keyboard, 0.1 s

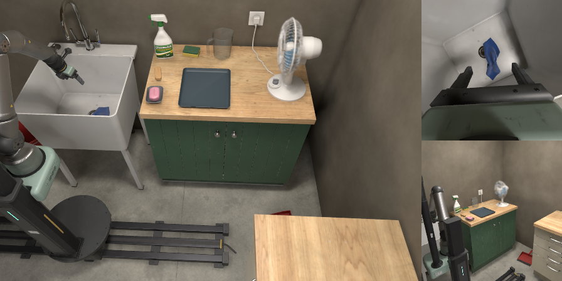R -728 1138 1248, 12 95 29, 92 0 -39, 90. Base. Camera 2068, 0 80 60, 100 0 0

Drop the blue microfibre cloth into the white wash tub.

> a3 r19 s5
